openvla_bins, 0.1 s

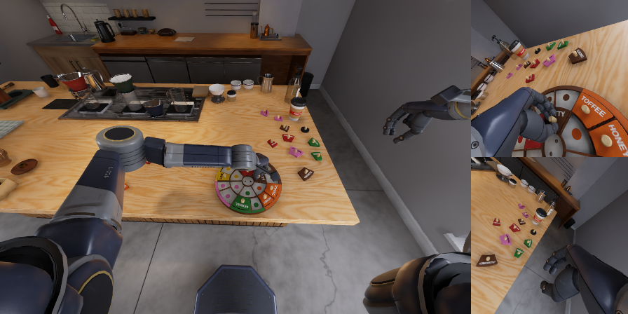R 477 -66 472, 0 65 76, 3 -76 65, 20, tips 15 29 124, 24 64 125, 6 64 125, -10 40 66, -21 39 60. L 98 75 665, 1 65 76, -60 61 -52, 11, tips 15 -32 125, 24 -59 125, 7 -58 125, -10 -40 65, -21 -39 58. Base. Camera 1537, 0 -65 -76

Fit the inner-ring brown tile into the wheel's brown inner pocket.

128 128 128 128 128 128 53 128 128 128 128 128 128 128 128 128 128 128 128 128 128 128 128 128 128 128 128 128 42 128 128 128 128 128 128 128 128 128 128 128 128 128 128 128 128 128 128
